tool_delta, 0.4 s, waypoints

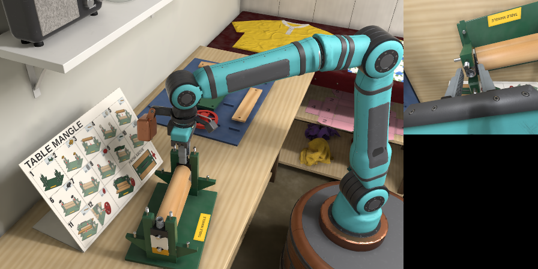R -42 769 897, 0 100 0, -22 0 -98, 31. Base. Camera 934, 1 61 79, 100 -1 0

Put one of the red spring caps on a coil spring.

R502496450 B500500500
